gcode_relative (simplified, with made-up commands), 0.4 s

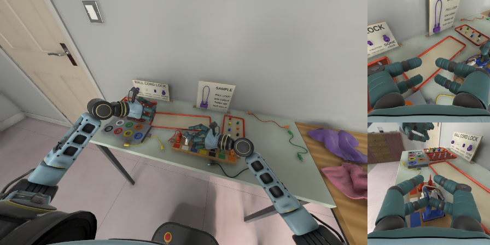R 482 69 82, 27 93 -24, 96 -27 0, 17, tips 19 -17 131, 19 17 131, -19 7 109, -19 -6 109. L 547 258 143, 72 -52 -47, -59 -81 0, 21, tips 19 18 109, 19 -19 109, -19 -19 109, -19 19 109. Base. Camera 130 19 513, 69 16 -71, 22 -97 0

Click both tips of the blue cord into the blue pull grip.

T1 G91 G1 X-4.9 Y-4.5 Z0.1 A0.0 B0.0 C0.0 S16.8
T2 G91 G1 X0.0 Y0.0 Z0.0 A0.0 B0.0 C0.0 S20.3
